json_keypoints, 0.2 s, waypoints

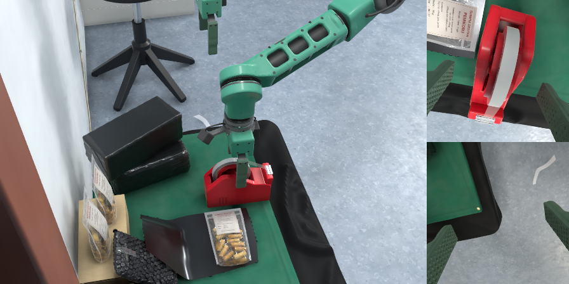R 327 37 265, 0 0 -100, 0 -100 0, 104. L 329 360 116, 1 0 -100, -7 -100 0, 98. Base. Camera 550 1137 1005, -15 -69 -71, -98 21 -1
{"right": {"points": [327.5, 37.4, 384.7, 327.4, 99.4, 264.7, 327.5, -24.6, 264.7]}, "left": {"points": [327.9, 359.7, 235.8, 324.6, 300.6, 115.9, 332.5, 418.4, 115.8]}, "base": [0.0, 0.0, 0.000]}

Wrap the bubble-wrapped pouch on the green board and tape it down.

{"right": {"points": [327.4, 37.5, 384.8, 327.4, 99.5, 264.8, 327.4, -24.5, 264.8]}, "left": {"points": [328.6, 359.9, 291.8, 323.8, 297.8, 172.0, 333.2, 421.2, 171.6]}}
